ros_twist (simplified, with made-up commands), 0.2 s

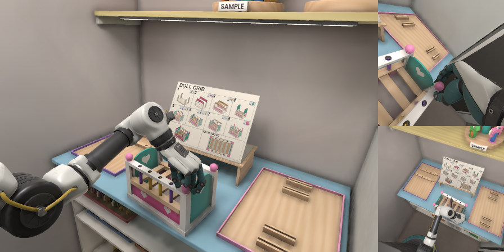R 506 -394 177, 0 0 -100, 14 -99 0, 34, tips 15 22 124, 24 71 125, 6 71 125, -10 40 66, -21 39 59. Base. Camera 14 -633 601, 83 40 -40, 45 -89 3

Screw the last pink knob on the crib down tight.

twist: {linear: {x: -0.002, y: -0.002, z: 0.001}, angular: {x: 0.01, y: 0.00, z: 0.13}}
gripper: {position: 0.031}
thumb: {thumb_x: 0.005, thumb_y: 0.001, thumb_z: 0.000}
index: {index_x: 0.000, index_y: 0.005, index_z: 0.000}
middle: {middle_x: 0.000, middle_y: -0.001, middle_z: 0.000}
ring: {ring_x: 0.000, ring_y: 0.000, ring_z: 0.000}
little: {little_x: 0.000, little_y: 0.000, little_z: 0.000}
cmd_vel: {linear: {x: 0.000, y: 0.000}, angular: {z: 0.00}}
